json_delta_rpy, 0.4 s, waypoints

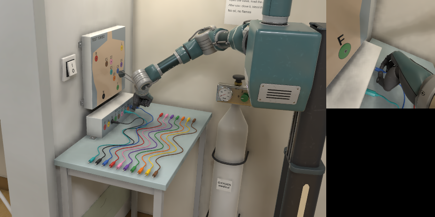R 535 -509 32, 31 -8 -95, -24 -97 0, 0, tips 16 37 106, 18 56 109, 6 45 62, -10 43 56, -22 42 51. Base. Camera 222 1074 656, 11 -93 -36, -99 -13 4

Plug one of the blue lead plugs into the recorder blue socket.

{"arm": {"position": {"x": 14.6, "y": -2.0, "z": 2.7}, "rotation": {"roll": 0.0, "pitch": -0.3, "yaw": 0.1}, "thumb": {"thumb_x": 6.2, "thumb_y": 26.0, "thumb_z": -19.5}, "index": {"index_x": 7.2, "index_y": -26.6, "index_z": -22.6}, "middle": {"middle_x": 0.0, "middle_y": 0.0, "middle_z": -0.1}, "ring": {"ring_x": -0.3, "ring_y": -0.6, "ring_z": -0.2}, "little": {"little_x": 0.4, "little_y": -0.8, "little_z": 0.6}}}
